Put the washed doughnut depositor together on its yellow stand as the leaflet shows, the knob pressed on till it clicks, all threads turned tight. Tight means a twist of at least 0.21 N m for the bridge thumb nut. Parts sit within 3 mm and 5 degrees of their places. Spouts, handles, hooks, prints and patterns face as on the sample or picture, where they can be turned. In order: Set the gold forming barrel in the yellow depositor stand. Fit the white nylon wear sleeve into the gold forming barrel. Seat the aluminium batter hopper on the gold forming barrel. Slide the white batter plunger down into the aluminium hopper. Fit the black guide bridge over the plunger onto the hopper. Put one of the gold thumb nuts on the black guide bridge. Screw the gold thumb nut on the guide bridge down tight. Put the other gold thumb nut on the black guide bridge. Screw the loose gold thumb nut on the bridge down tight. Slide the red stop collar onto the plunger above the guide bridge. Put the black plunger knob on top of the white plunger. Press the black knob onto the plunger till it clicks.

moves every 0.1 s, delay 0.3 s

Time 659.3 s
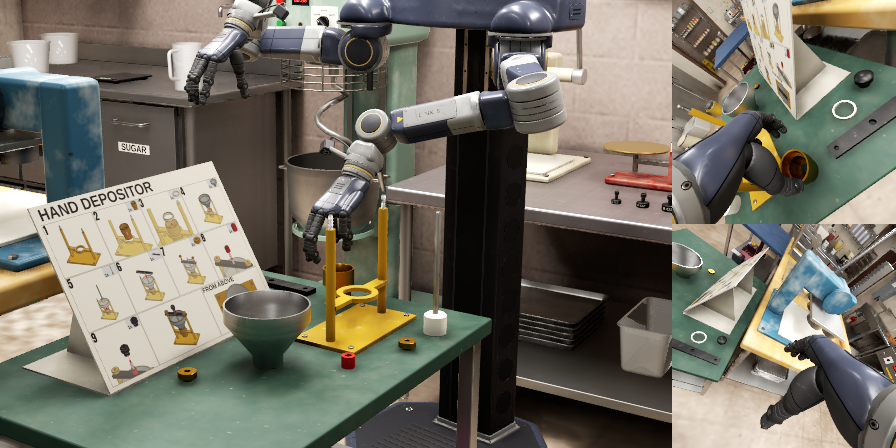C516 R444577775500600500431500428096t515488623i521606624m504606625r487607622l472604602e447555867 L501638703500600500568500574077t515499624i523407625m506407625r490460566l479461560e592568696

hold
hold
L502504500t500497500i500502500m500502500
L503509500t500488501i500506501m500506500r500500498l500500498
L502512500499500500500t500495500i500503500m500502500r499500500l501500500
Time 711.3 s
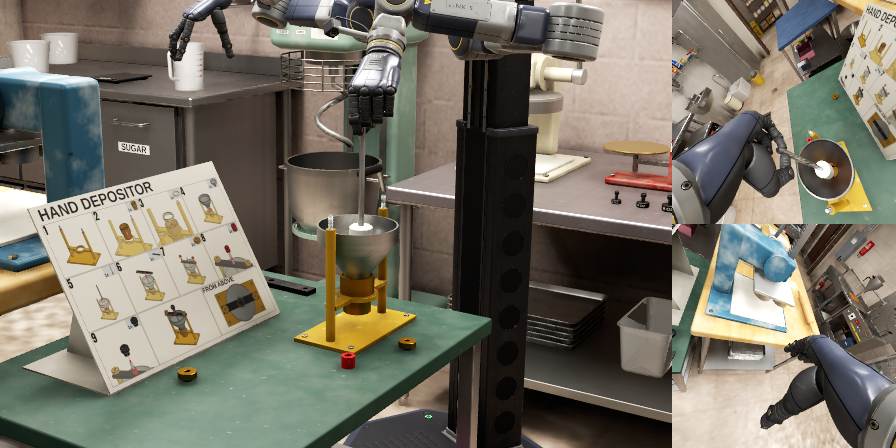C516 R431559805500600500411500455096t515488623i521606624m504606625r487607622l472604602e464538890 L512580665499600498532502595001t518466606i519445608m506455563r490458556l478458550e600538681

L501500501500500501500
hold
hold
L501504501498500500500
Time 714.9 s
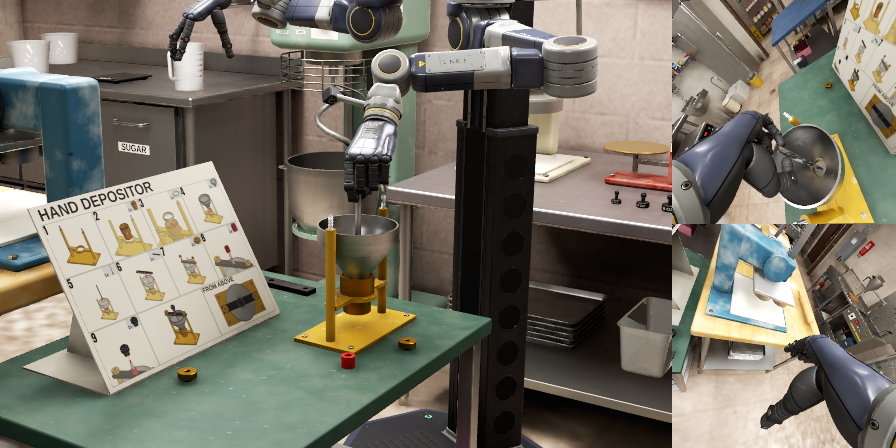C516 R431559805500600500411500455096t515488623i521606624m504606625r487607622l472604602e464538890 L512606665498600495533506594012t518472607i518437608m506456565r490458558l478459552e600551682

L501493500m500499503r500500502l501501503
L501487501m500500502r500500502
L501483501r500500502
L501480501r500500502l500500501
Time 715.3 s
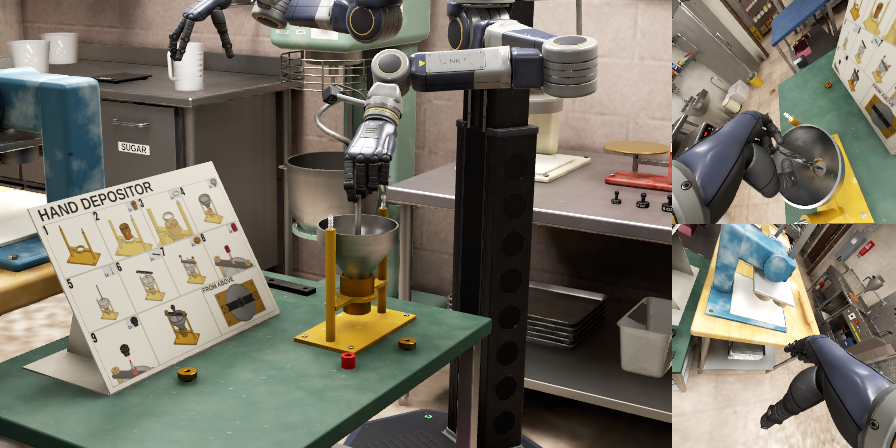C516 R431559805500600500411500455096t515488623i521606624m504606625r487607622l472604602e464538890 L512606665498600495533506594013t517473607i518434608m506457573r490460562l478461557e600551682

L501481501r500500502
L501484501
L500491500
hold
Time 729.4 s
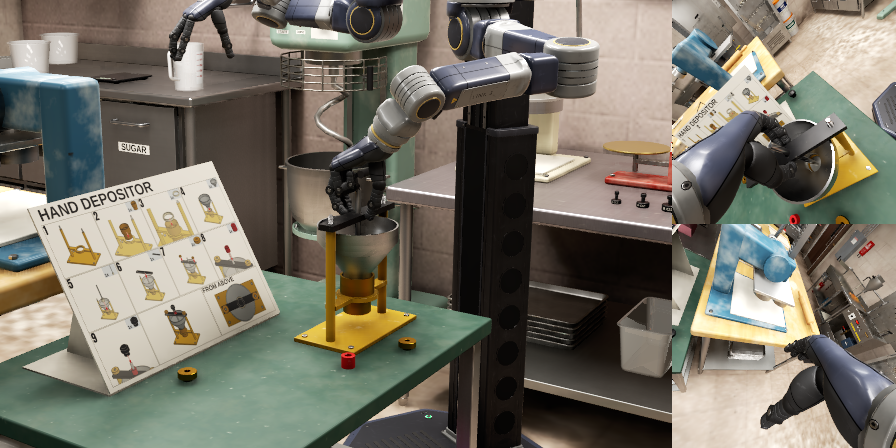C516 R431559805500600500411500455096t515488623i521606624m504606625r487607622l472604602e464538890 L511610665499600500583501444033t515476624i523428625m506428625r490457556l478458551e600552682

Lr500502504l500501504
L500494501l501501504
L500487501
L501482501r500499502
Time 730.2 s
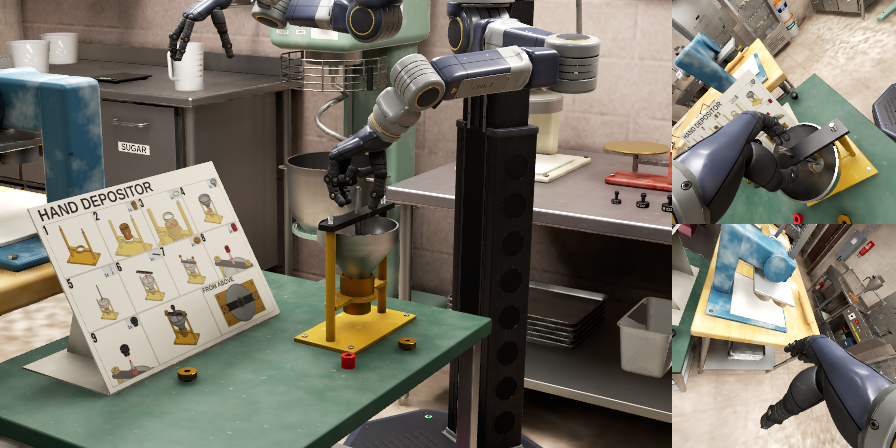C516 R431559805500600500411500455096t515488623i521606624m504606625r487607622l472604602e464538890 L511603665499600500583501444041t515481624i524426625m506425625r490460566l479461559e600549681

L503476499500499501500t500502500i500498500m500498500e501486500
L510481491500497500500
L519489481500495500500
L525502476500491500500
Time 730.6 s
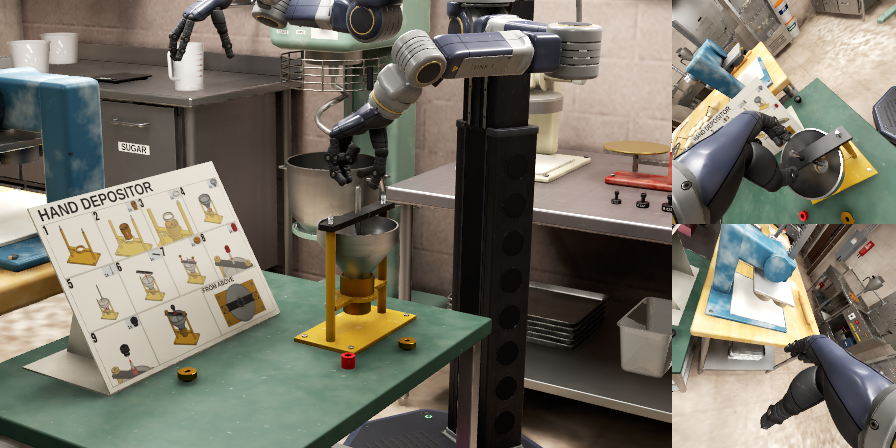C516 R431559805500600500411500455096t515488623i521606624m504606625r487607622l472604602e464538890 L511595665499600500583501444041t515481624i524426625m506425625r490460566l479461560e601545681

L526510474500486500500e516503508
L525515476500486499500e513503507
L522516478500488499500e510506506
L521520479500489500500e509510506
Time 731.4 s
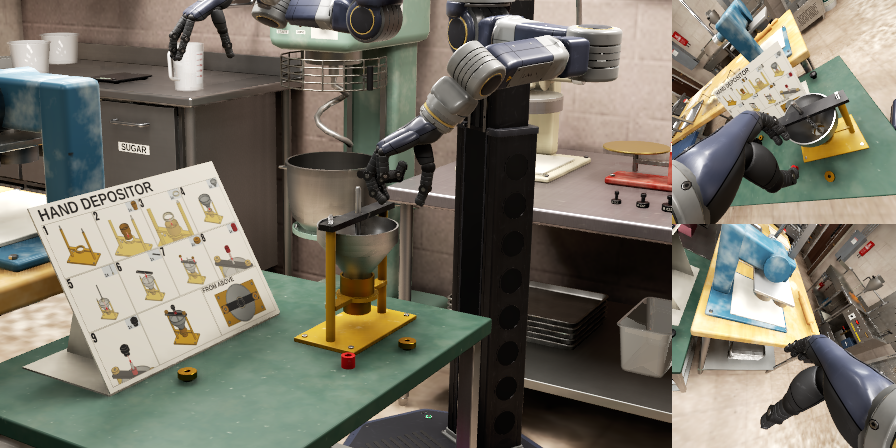C516 R431559805500600500411500455096t515488623i521606624m504606625r487607622l472604602e464538890 L529601646499600500596501471044t515483624i524424625m506424625r490460566l479461560e610546686

L507551495499492500500e498526504
L501552501500495500500e494527503
L496552505500496500500e492528503
L493550508499497500500e491527504
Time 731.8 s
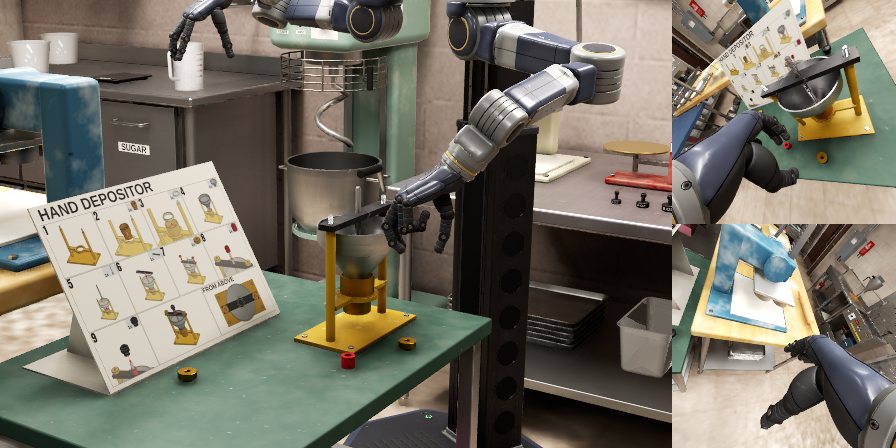C516 R431559805500600500411500455096t515488623i521606624m504606625r487607622l472604602e464538890 L536623640500600500600500490044t515483624i524424625m506424625r490460566l479461560e612558689

L491546511499497500500e491524504
L492536510
L495525507499498500500
L498513504
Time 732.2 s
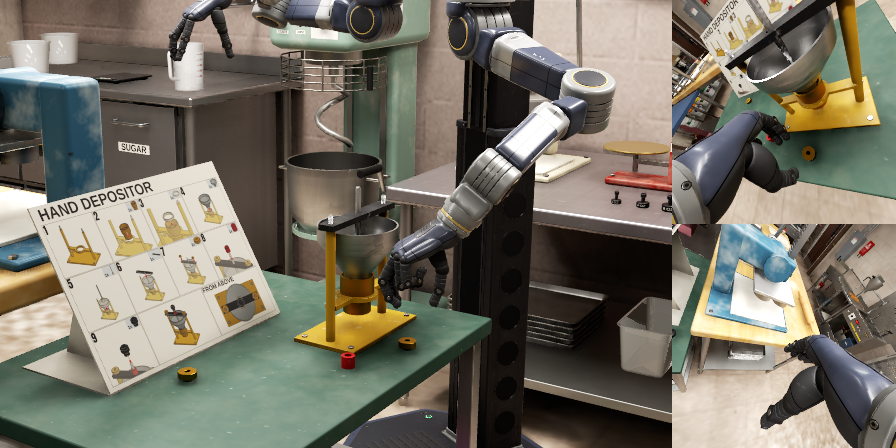C516 R431559805500600500411500455096t515488623i521606624m504606625r487607622l472604602e464538890 L533643642500600500600500495044t515483624i524424625m506424625r490460566l479461560e609567691

L499504503
L500500501500500500500
hold
hold
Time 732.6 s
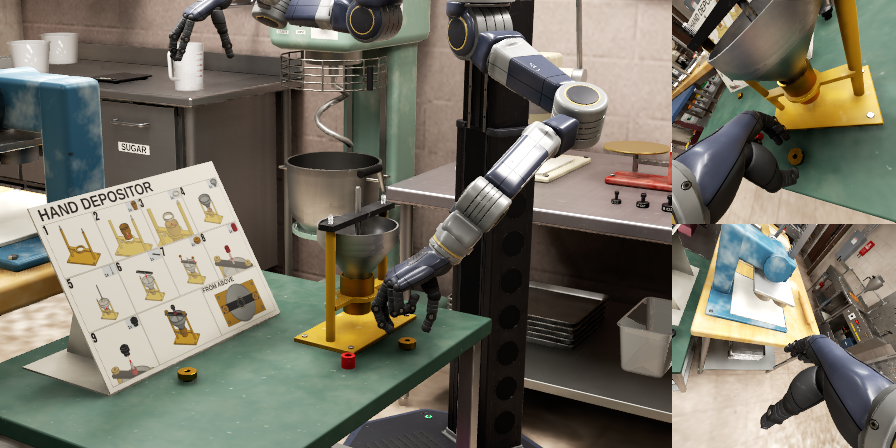C516 R431559805500600500411500455096t515488623i521606624m504606625r487607622l472604602e464538890 L531652644500600500600500498044t515483624i524424625m506424625r490460566l479461560e607573692

L500502501
L501506502
L501510502
L501511501
L500510501
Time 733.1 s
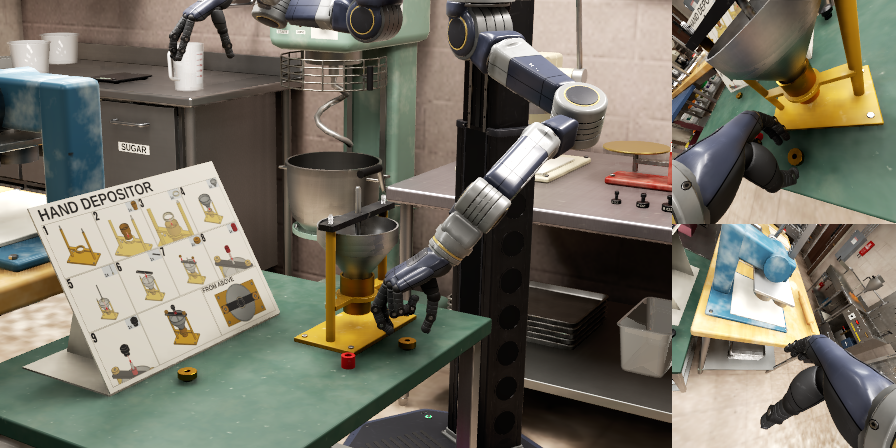C516 R431559805500600500411500455096t515488623i521606624m504606625r487607622l472604602e464538890 L531653645500600500600500498044t515483624i524424625m506424625r490460566l479461560e606575692

L500507500
L501504501
hold
hold
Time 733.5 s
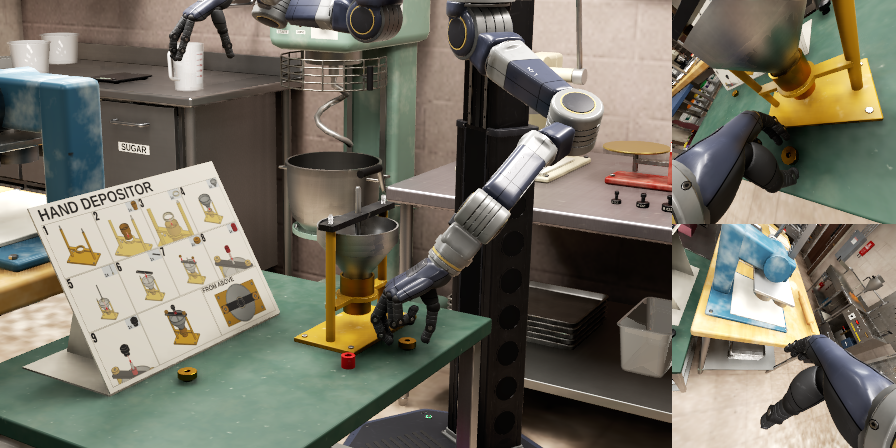C516 R431559805500600500411500455096t515488623i521606624m504606625r487607622l472604602e464538890 L531658645500600500600500498044t515483624i524424625m506424625r490460566l479461560e605577693

Lt500498500m500501500
Lt500490500i500509500m500510500
Lt500488500i500511500m500512500
Lt500490500i500511500m500510500
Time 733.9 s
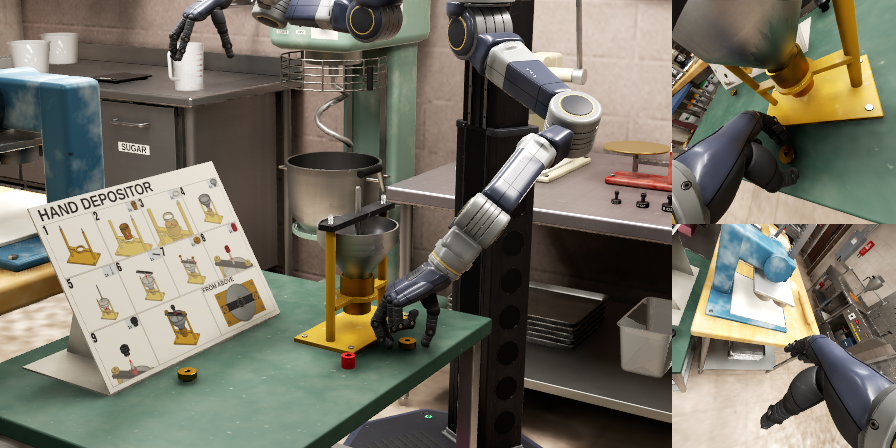C516 R431559805500600500411500455096t515488623i521606624m504606625r487607622l472604602e464538890 L531659645500600500600500498044t515483624i524424625m506424625r490460566l479461560e605578693

Lt501498500i499500500m500501500
Lt501495499i499499500m500501499r500500498l500500498
Lt501491497i499501499m500503498r500500497l501500497
Lt500492498
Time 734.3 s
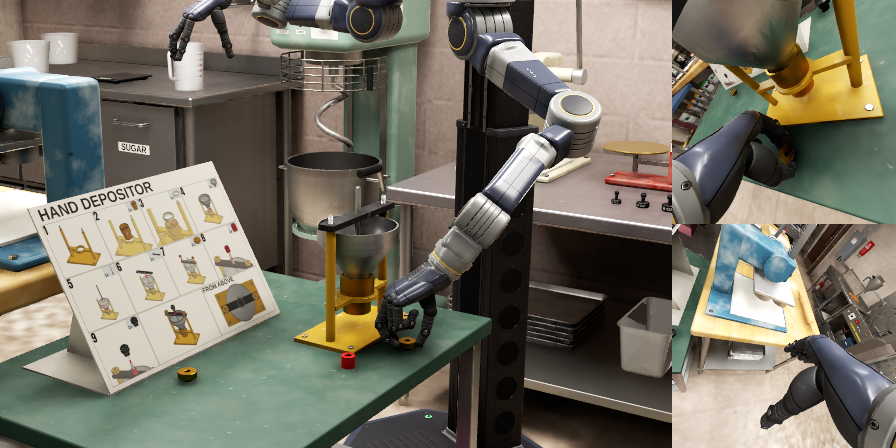C516 R431559805500600500411500455096t515488623i521606624m504606625r487607622l472604602e464538890 L531659645500600500600500498024t515473624i524435625m506434626r490460566l479461560e605578693

Lt500492498i500505499m500507498r500500497l501499497
Lr500500497
Lr500500497l500500498
Lt500491498r500500497l500500498
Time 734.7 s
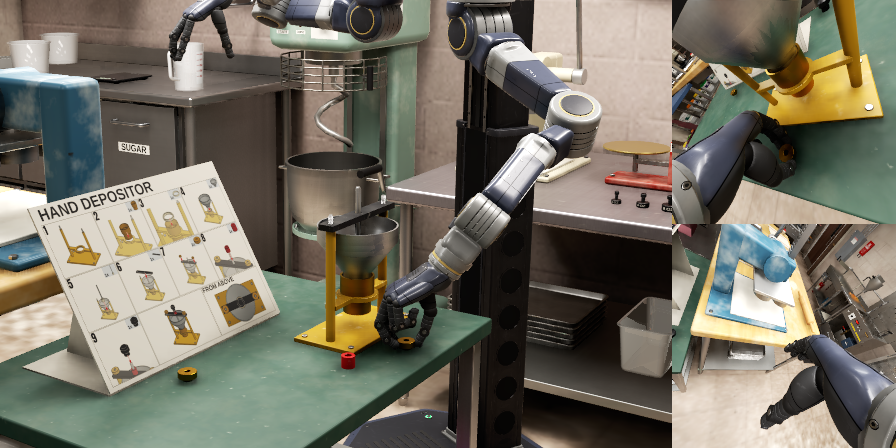C516 R431559805500600500411500455096t515488623i521606624m504606625r487607622l472604602e464538890 L531659645500600500600500498023t516471623i523433625m506433625r490460563l479461557e605578693

hold
Lr500499497l500499498
L500499501
hold
Lm500505498r499499499l500499499
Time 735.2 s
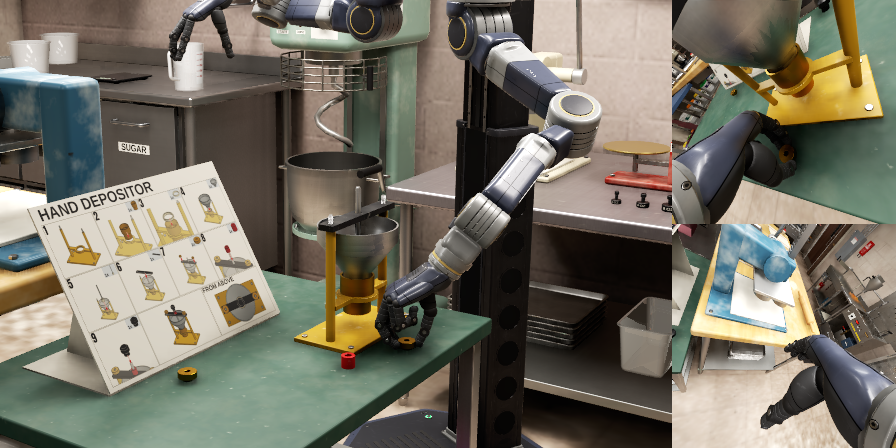C516 R431559805500600500411500455096t515488623i521606624m504606625r487607622l472604602e464538890 L531659645500600500600500498023t515472624i524434625m506434625r491460559l479460553e605578693

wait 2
L500493501t499491498r500499499
L501488501e504491497
L503483499500498500500
L505478497500496500500
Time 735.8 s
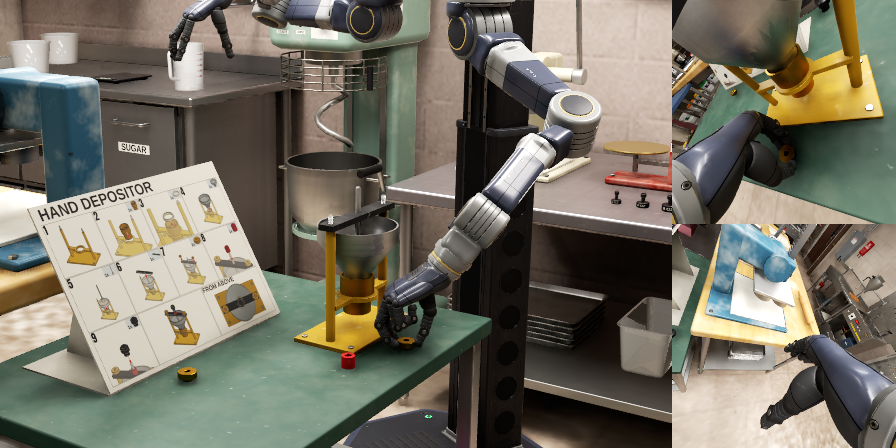C516 R431559805500600500411500455096t515488623i521606624m504606625r487607622l472604602e464538890 L531659645500600500600500498023t515472624i524434625m507434625r490458557l478459551e605577693

L508468496500492500500
L512459495500488500500e521474502
L513456498500487500500e524470505
L513459502500486500500e523468506
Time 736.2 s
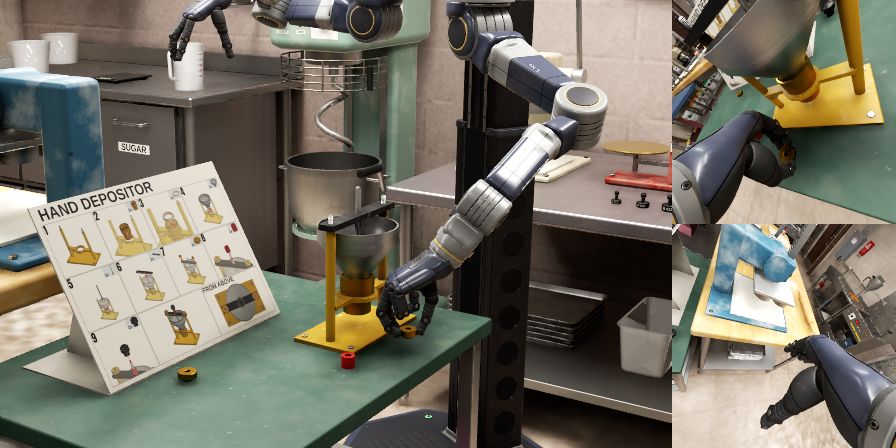C516 R431559805500600500411500455096t515488623i521606624m504606625r487607622l472604602e464538890 L532652644500600500600500500023t514472624i524434625m507434625r490458556l478459551e608573693

L510469505500485500500
L506479506500484500500
L504485506500483500500
L504488506501482500500e507473502
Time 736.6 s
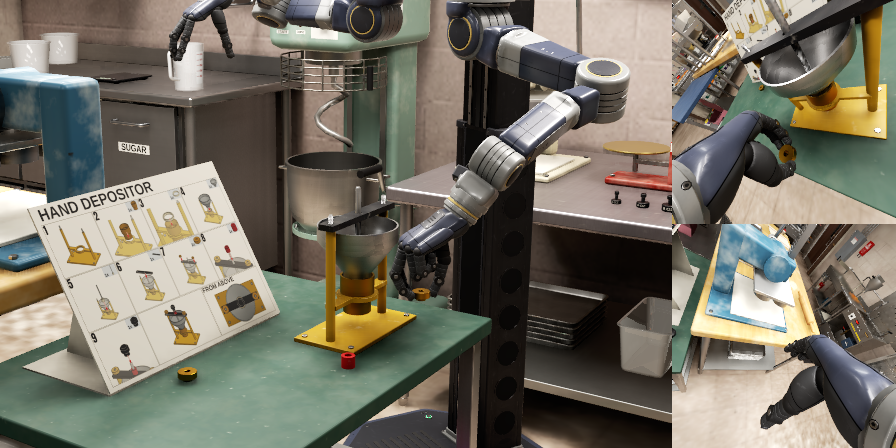C516 R431559805500600500411500455096t515488623i521606624m504606625r487607622l472604602e464538890 L538633643501600500597499522023t514472624i524434625m507434625r490458556l478459551e620558695

L504489508500481501500e504467500
L504489509500481500500
L504489511500482500500
L504488512500482500500t501491498r500499500
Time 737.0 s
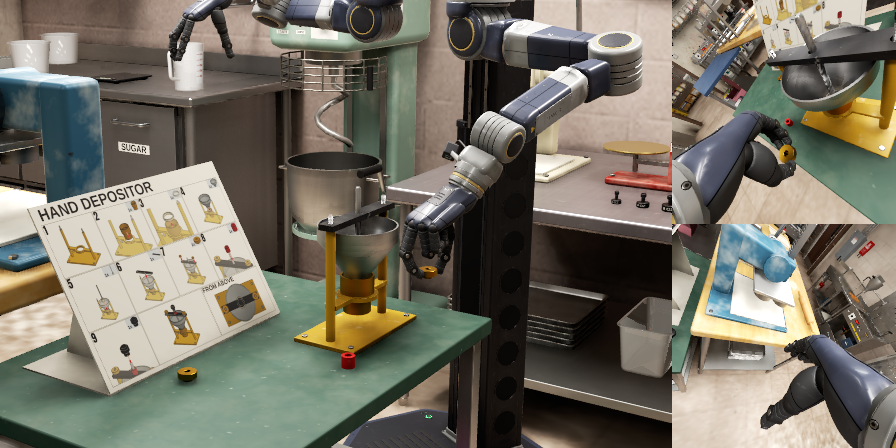C516 R431559805500600500411500455096t515488623i521606624m504606625r487607622l472604602e464538890 L539627645501600500588499547023t514472624i524434625m507434625r490458556l478459551e623546697

L504489514501481501500
L504490514501481501500e507502507
L503490514500481500500e504503504
L502490514500481500500e501501501
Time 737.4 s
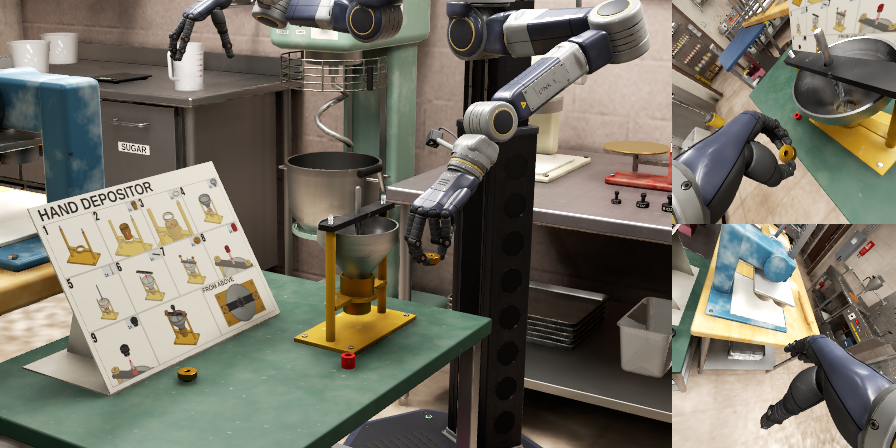C516 R431559805500600500411500455096t515488623i521606624m504606625r487607622l472604602e464538890 L541622650501600500573499569023t515472624i524434625m507434625r490457556l478459551e625537698

L500490514500481500500e499501498
L500489513500482500500e494500495
L499490514500482500500e490495491
L498491514500481500500e490498489
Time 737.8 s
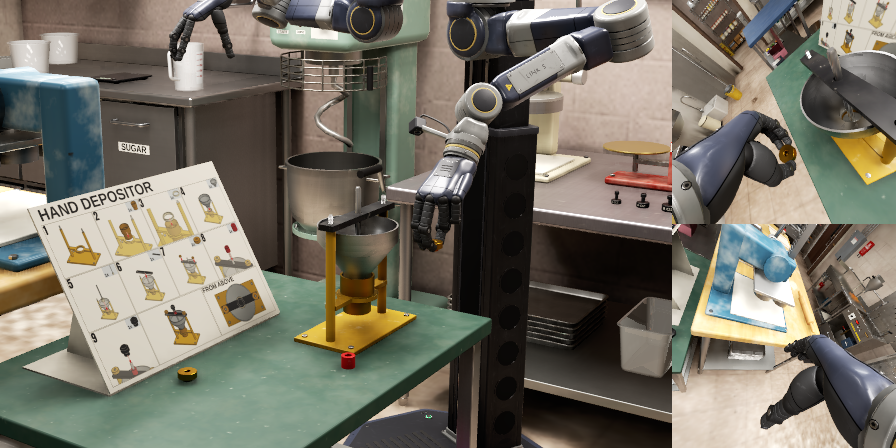C516 R431559805500600500411500455096t515488623i521606624m504606625r487607622l472604602e464538890 L542619656500600501554499584023t515472624i524434625m507434625r490457556l478459551e626537699

L497490513500481500500e489505488
L497490513500482500500e486507487
L497490513500482500500e482504485
L496491512500482500500
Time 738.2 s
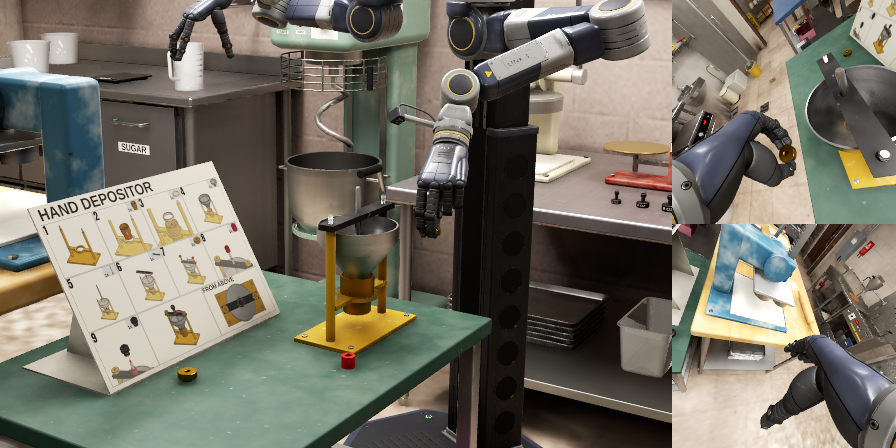C516 R431559805500600500411500455096t515488623i521606624m504606625r487607622l472604602e464538890 L541615661500600500528500596023t515472624i524434625m507434625r490457556l478459551e623537697

L494491512500482500500
L493491512500482499500
L493491512501482499500
L492491511501482500500e470506483
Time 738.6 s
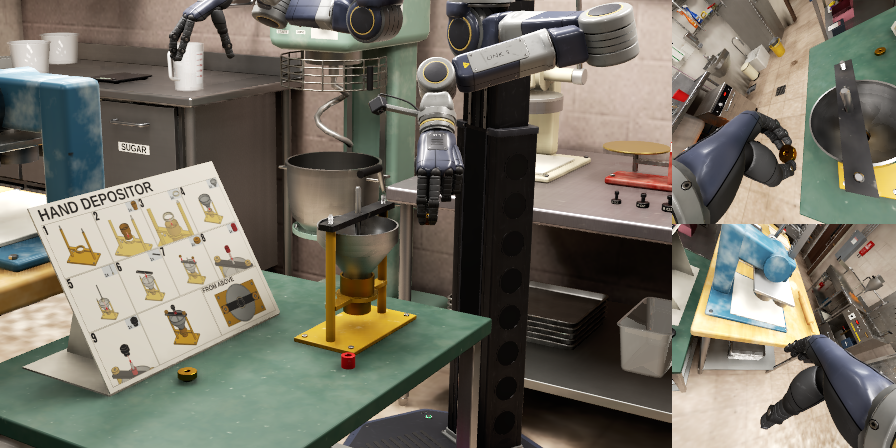C516 R431559805500600500411500455096t515488623i521606624m504606625r487607622l472604602e464538890 L539610667499600500498500600023t515472624i524434625m507434625r490457556l478459551e614540689

L492491510500482500500e469503484
L491491511500482500500e466497485
Re500499500 L490491511500481500500e465491487
L490492510500482499500e464488489
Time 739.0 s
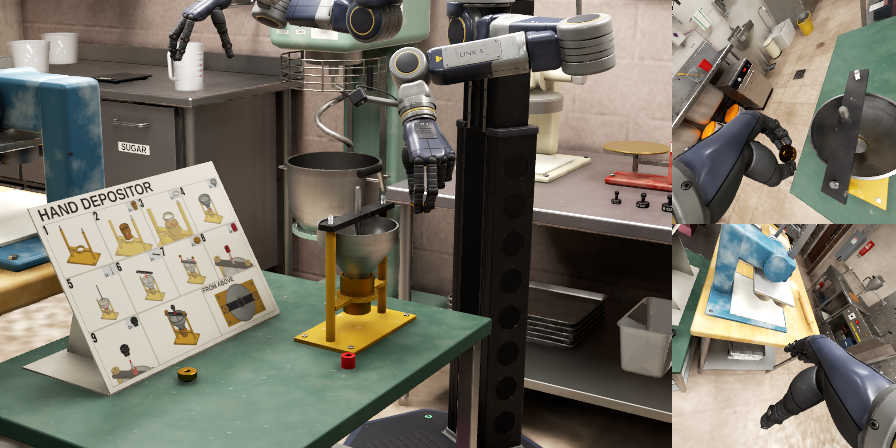C516 R431559805500600500411500455096t515488623i521606624m504606625r487607622l472604602e464538890 L536607671500600500474500597023t515472624i524434625m507434625r490457556l478459551e605542683

L491493509500482500500e469486492
L492492508500482500500e473486494
L493494507500482500500e474487496
L493495507500482500500e477487497
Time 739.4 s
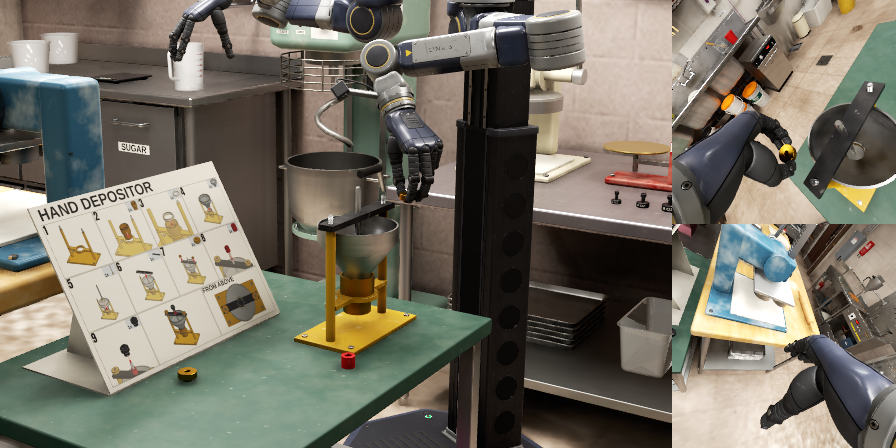C516 R431559805500600500411500455096t515488623i521606624m504606625r487607622l472604602e464538890 L532604675500600500449500586023t515472624i524434625m507434625r490457556l478459551e591539678

L494495506500482500500e478487499
L495495506501482500500e481488500
L493495507501483500500e480488501
L491496509500486500500e479492501
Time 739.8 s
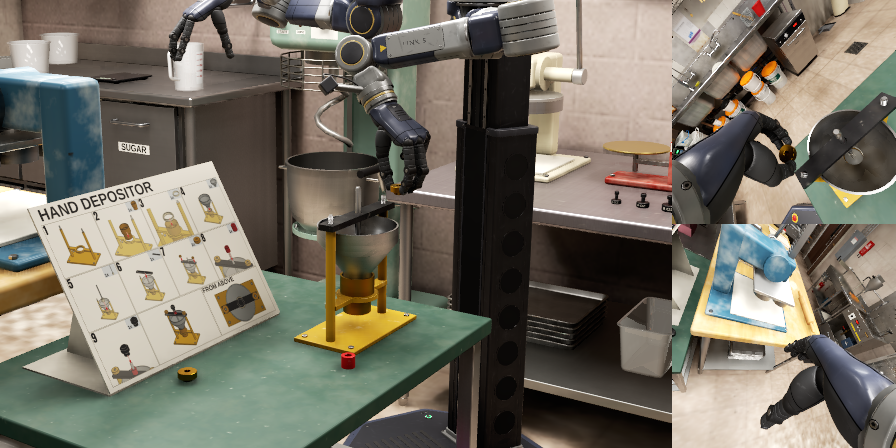C516 R431559805500600500411500455096t515488623i521606624m504606625r487607622l472604602e464537890 L528601679500600500425500566023t515472624i524434625m507434625r490457556l478459551e577532676

L490500510500490500500e480495501
L491503509500494500500e484500500
L495503506e490501500
hold
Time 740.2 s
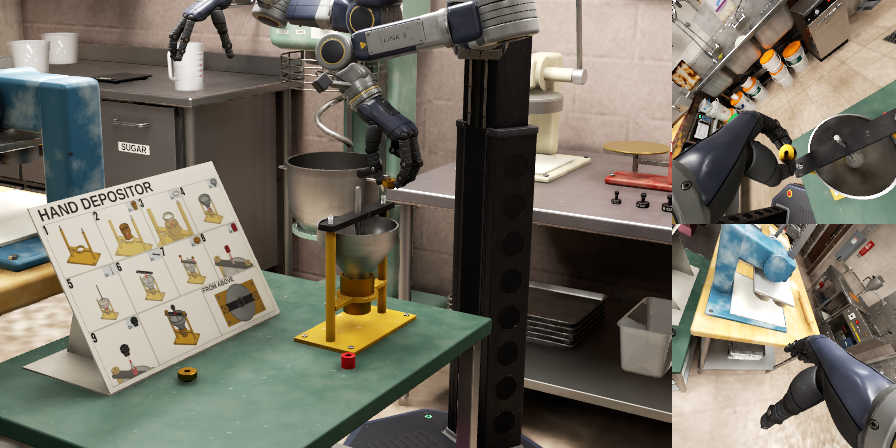C516 R431559805500600500411500455096t515488623i521606624m504606625r487607622l472604602e464537890 L524599682500600500412500547023t515472624i524434625m507434625r490457556l478459551e569528677

L501499501500500501500
hold
L501500500
L501502500
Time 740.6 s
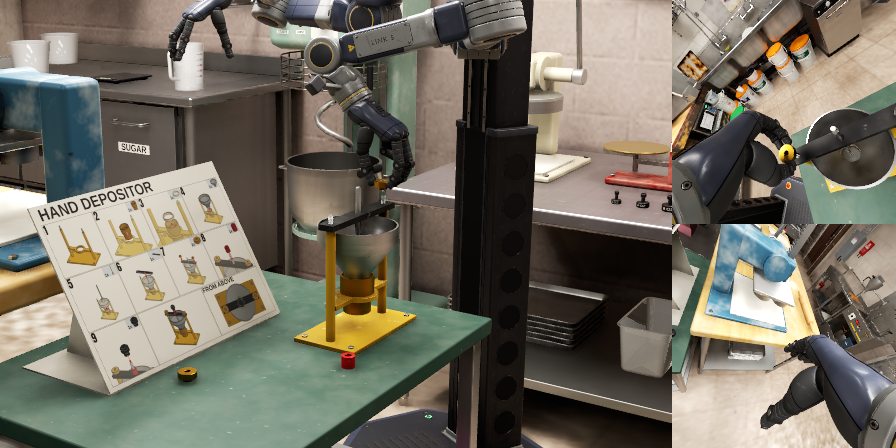C516 R431559805500600500411500455096t515488623i521606624m504606625r487607622l472604602e464537890 L522600684500600500410500543023t515472624i524434625m507434625r490457556l478459551e567528677

L501505500
L501506500e497501500
L501505500e495497501
L501505501e495498501
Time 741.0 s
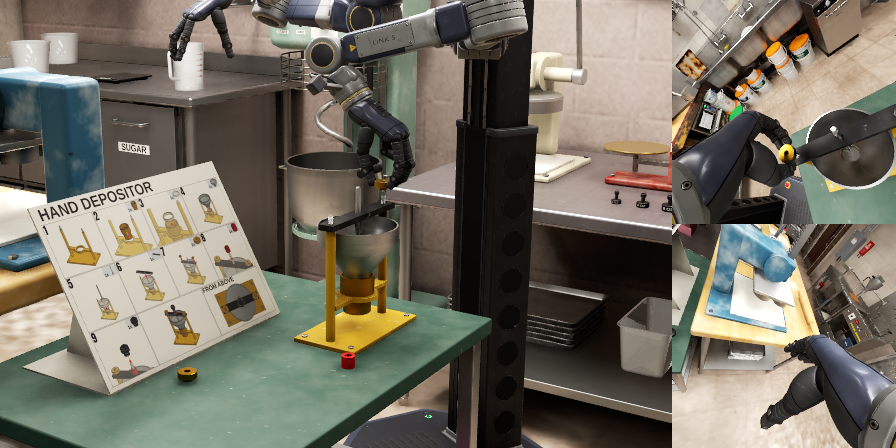C516 R431559805500600500411500455096t515488623i521606624m504606625r487607622l472604602e464537890 L522601684500600500410500543023t515472624i524434625m507434625r490457556l478459551e567529677

L501505501e497501500
L501505501e495499501
L500505501e495497501
Le496498501
